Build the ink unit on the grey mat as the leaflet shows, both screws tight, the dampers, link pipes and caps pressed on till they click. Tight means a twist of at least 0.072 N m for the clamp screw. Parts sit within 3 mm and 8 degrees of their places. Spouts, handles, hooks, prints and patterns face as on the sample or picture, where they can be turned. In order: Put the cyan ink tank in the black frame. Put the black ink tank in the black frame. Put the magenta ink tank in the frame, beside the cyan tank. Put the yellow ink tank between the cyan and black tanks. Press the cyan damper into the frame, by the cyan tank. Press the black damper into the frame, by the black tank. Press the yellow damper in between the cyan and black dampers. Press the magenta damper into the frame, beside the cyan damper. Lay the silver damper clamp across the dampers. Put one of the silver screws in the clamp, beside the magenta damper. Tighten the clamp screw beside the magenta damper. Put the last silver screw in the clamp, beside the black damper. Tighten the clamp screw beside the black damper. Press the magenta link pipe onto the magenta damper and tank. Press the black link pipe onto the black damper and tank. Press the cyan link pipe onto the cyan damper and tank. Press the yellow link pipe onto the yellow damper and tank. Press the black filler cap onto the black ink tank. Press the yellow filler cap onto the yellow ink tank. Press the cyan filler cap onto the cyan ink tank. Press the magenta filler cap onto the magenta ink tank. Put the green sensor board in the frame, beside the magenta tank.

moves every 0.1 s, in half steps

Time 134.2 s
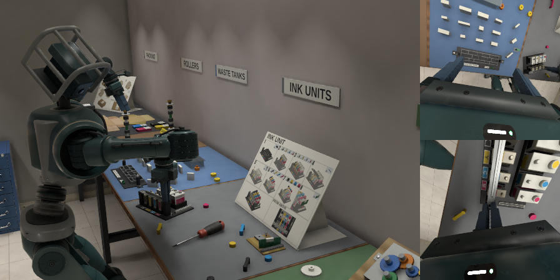C516 R456661629500600500551500586005e479590559 L403600743536593498538484409110e329600752

R500500500500612500500
R500500500500610500500
R500500500498608501500e500502500
R500500500498610501500
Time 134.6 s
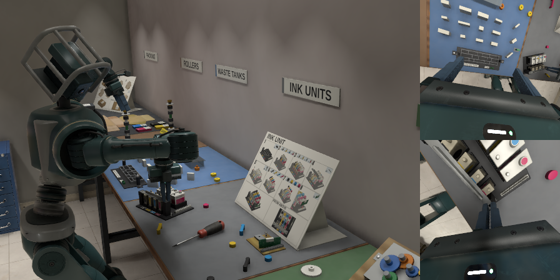C516 R456661629500600500598500522005e479590558 L403600743536593498538484409110e329600752

R500500500498610501500
R500500500498610501500e500500500
R500500500497610499500
R498500501497610499500
